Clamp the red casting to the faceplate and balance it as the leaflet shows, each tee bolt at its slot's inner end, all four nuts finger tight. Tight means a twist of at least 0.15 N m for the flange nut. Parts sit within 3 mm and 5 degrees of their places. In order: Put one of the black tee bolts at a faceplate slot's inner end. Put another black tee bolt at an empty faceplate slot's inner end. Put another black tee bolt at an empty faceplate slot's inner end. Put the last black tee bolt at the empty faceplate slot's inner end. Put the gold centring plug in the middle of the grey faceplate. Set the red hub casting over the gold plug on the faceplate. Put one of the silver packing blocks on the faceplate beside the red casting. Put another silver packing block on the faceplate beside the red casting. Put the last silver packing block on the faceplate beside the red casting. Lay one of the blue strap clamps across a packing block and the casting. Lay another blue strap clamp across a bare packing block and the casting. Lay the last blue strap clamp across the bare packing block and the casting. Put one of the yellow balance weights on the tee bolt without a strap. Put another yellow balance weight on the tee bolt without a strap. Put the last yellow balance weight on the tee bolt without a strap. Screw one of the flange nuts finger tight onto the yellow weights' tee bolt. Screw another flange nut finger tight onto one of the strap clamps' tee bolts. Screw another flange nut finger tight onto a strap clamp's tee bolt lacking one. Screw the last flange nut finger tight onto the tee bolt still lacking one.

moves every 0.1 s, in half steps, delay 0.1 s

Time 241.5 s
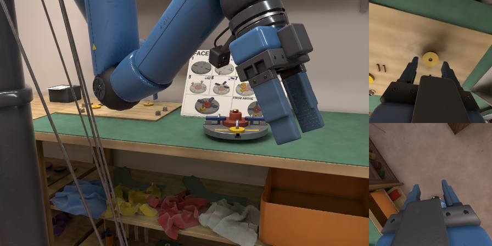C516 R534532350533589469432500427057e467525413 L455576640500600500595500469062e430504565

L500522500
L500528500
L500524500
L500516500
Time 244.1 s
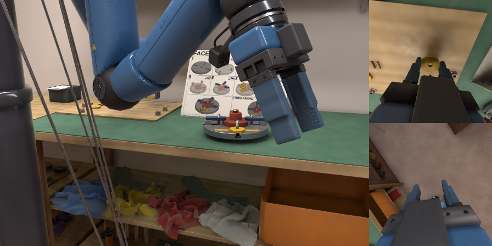C516 R534532350533589469432500427057e467525413 L463572627500600501587500451046e431513551

L568480394498548501500
L570478389498550501500
L571478386498550501500
L573480386498550501500
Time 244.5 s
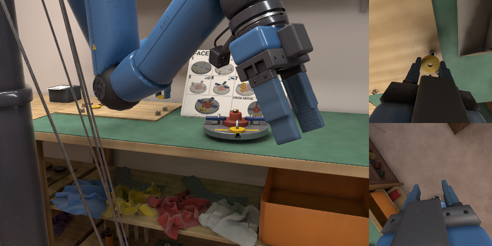C516 R534532350533589469432500427057e467525413 L478567604500600501564501423046e433518537

L571480386498552501500
L571482386498552501500
L571484386499550498500
L571484386499550498500
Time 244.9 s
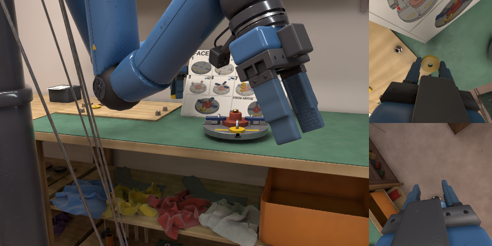C516 R534532350533589469432500427057e467525413 L494563579499600501530501405046e434521527

L571484386498550501500
L575484385498552501500
L576486387498552501500
L573488386498550501500
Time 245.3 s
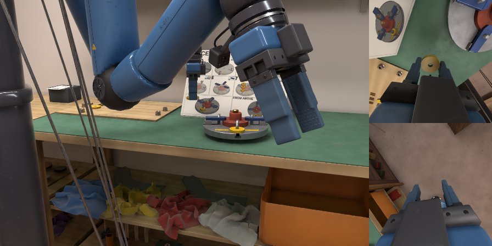C516 R534532350533589469432500427057e467525413 L509559554499600501492501400046e440520521

L573488386497550499500
L573488386499552498500
L574488388500552500500
L569490393498548501500
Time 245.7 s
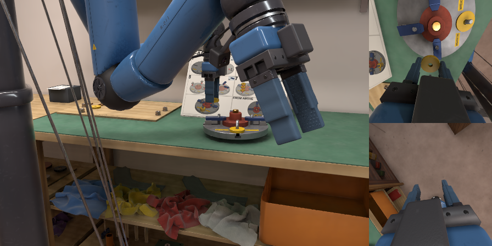C516 R534532350533589469432500427057e467525413 L525557529499600501454501411046e451516515

L562496402497542499500
L550514422499534498500
L535530444500526500500
L519536470500514500500
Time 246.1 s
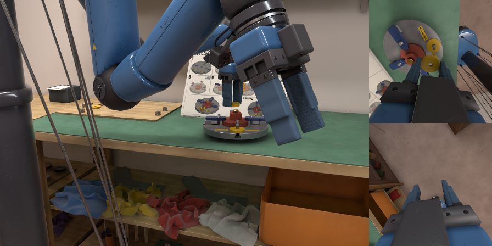C516 R534532350533589469432500427057e467525413 L537559510499600501431500428046e460512509

L507534491499504498500
L500522500
L498508501
L500502500
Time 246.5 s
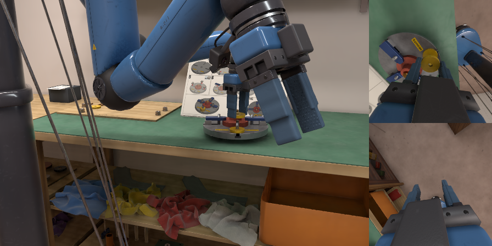C516 R534532350533589469432500427057e467525413 L539565507500600501428500431046e459512509

hold
hold
hold
L500504500
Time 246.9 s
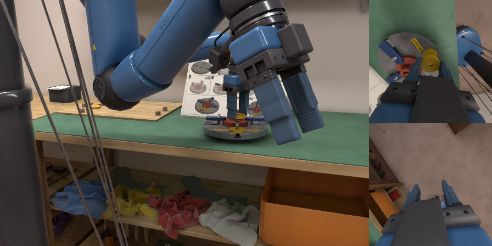C516 R534532350533589469432500427057e467525413 L539565507500600501428500431046e460512509

L501508502
L501510502
L501510502
L500508500
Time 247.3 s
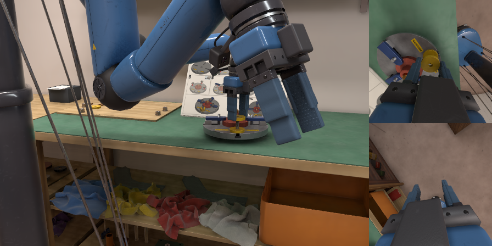C516 R534532350533589469432500427057e467525413 L539567507500600501428500431046e460512509

L500506500
hold
hold
hold
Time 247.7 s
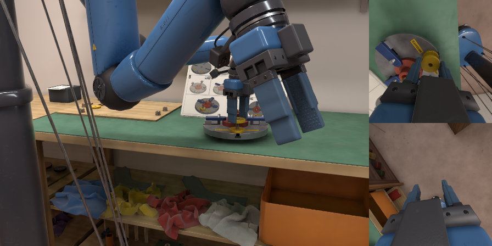C516 R534532350533589469432500427057e467525413 L539568508500600501428500431046e460512509

L500512500
L500526500
L498526501
L498520501
L500512500
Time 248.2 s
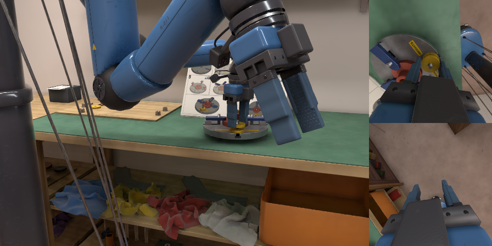C516 R534532350533589469432500427057e467525413 L539573508499600501428500431046e460512509

hold
hold
L499500498500500500514
L499500498500500500511
hold
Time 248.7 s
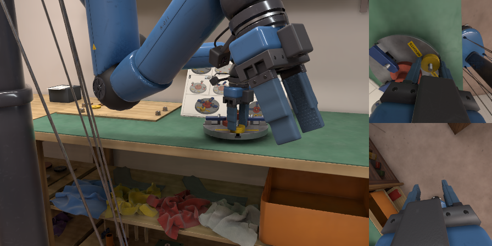C516 R534532350533589469432500427057e467525413 L539574507500600501428500431046e460512509

L498500501
hold
hold
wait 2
L500484500
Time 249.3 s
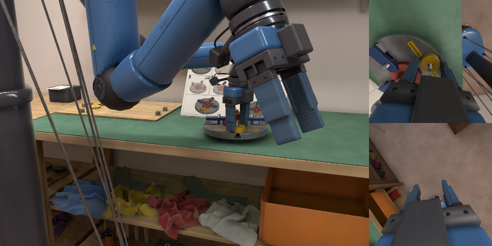C516 R534532350533589469432500427057e467525413 L539574508500600501428500431057e460512509

L500464500
L499442503
L492430507500498500505
L473442520500490500500
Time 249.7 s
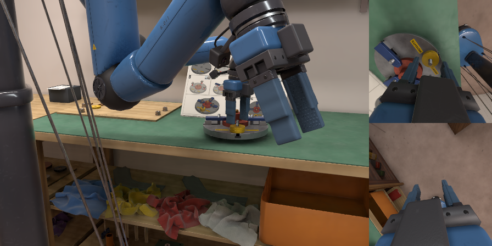C516 R534532350533589469432500427057e467525413 L539565508500600501428500431057e459512509

L452468539500484500500
L441488549500480500500
L435500556498478501500
L425504564500474500500
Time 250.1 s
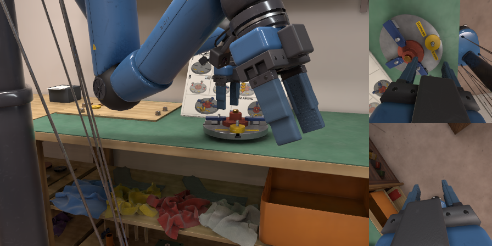C516 R534532350533589469432500427057e467525413 L529558516500600500437501422062e449517512

L415506570500470500500
L407506577500468500500
L402506581500466500500
L402508581502466499500
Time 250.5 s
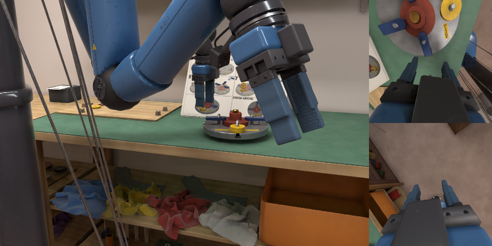C516 R534532350533589469432500427057e467525413 L509559533501600500457500410062e432523515

L402510581502466499500
L401510583501466502500
L403508583501466502500
L403510583501466502500
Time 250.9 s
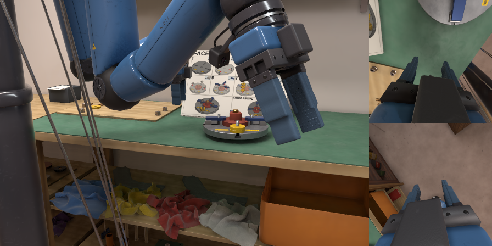C516 R534532350534589469432500427057e467525413 L488561551502600500482500402062e418525513

L401512583501466502500
L401512585501466504500
L401512585501466504500
L401512585501466502500
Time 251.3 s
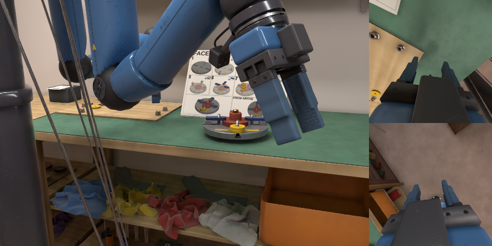C516 R534532350534589469432500427057e467525413 L466564569501600500508500400062e414525512

L401514583501466502500
L401514585501466502500
L403514585501466502500
L401516585501466502500
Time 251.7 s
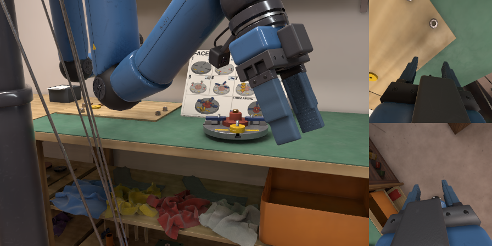C516 R534532350533589469432500427057e467525413 L444567587501600499534499406062e415525516

L400516586503466501500
L401516585503466501500
L403516583501468502500
L401518583501468502500
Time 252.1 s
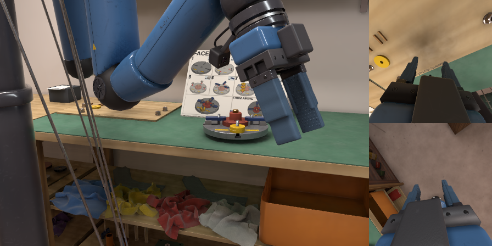C516 R534532350533589469432500427057e467525413 L422570606501600499557499418062e414523529

L405516582501468502500
L416514574501470502500
L430512560503476501500
L445508548503482501500
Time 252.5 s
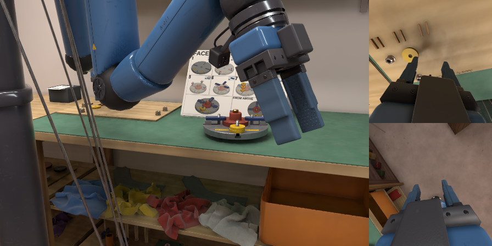C516 R534532350534589469432500427057e467525413 L403574622501600499574499433062e409518544

L459504539501486502500
L476502522501492502500
hold
hold
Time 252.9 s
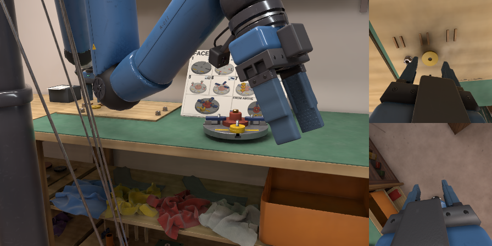C516 R534532350534589469432500427057e467525413 L395575628500600500580499440062e407516549

hold
hold
L500506500
L500514500
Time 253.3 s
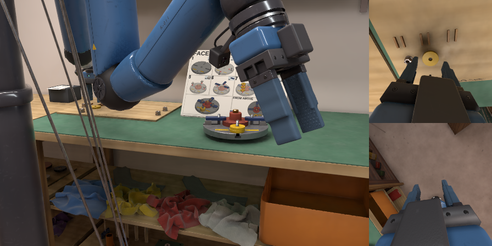C516 R534532350533589469432500427057e467525413 L395575628500600500580500440062e407516549

L500524500
L501530502
L500526500
L500516500
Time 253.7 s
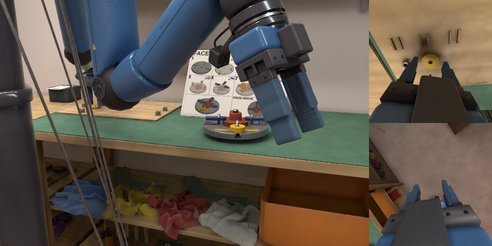C516 R534532350533589469432500427057e467525413 L395581628500600500580500440062e407516550

hold
L500500500
L500500500500500500460
L500500500500500500460
